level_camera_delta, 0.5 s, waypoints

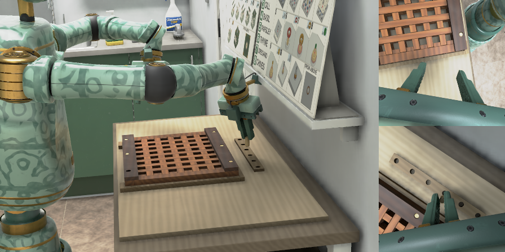R 135 523 1688, 22 94 27, 80 -1 -60, 10. L -151 464 1905, -10 94 -34, -96 0 27, 60. Base. Camera 606, -2 28 96, 100 5 0

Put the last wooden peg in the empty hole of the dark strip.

R345471426500437501490 L500500500 B500500500
